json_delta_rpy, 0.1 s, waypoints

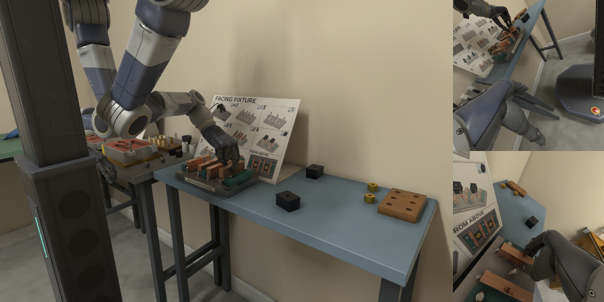R 341 -62 897, 8 -6 -99, 0 -100 6, 13, tips 14 32 124, 23 60 126, 6 61 125, -10 43 56, -22 42 51. L 53 322 837, 0 0 -100, -70 71 0, 96, tips 15 12 123, 21 -106 124, 4 -106 125, -13 -107 122, -28 -104 102. Base. Camera -251 -640 1203, 68 67 -30, 69 -72 -4

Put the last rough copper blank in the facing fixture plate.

{"right": {"position": {"x": 0.0, "y": -2.8, "z": -8.0}, "rotation": {"roll": -0.4, "pitch": -0.1, "yaw": 0.3}, "grip": 0.00, "thumb": {"thumb_x": 3.6, "thumb_y": 28.5, "thumb_z": -12.5}, "index": {"index_x": -2.8, "index_y": -17.0, "index_z": -7.0}, "middle": {"middle_x": -0.3, "middle_y": -12.3, "middle_z": -5.9}, "ring": {"ring_x": 0.5, "ring_y": -1.2, "ring_z": 1.0}, "little": {"little_x": 0.3, "little_y": 0.0, "little_z": -0.1}}, "left": {"position": {"x": 0.0, "y": -0.4, "z": 0.3}, "rotation": {"roll": 0.1, "pitch": 0.0, "yaw": 0.0}}, "base": {"forward": -0.5, "left": -0.1, "turn_left": 0.0}}
